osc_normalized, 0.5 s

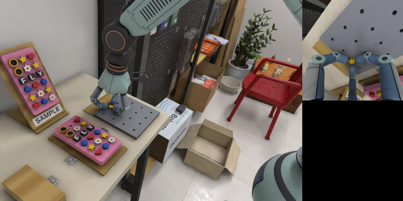R 503 239 17, 10 1 -99, -61 79 -6, 22, tips 0 -21 133, 15 9 132, -17 9 132. Base. Camera 71 549 464, 52 -60 -60, -67 -73 15

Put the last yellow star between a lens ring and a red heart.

[0.008, -0.003, 0.050, 0.012, 0.164, -0.355, 0.62, 0.000, 0.000, 0.000, 0.000, 0.000, 0.000, 0.000, 0.000, 0.000, 0.000, 0.000, 0.000]
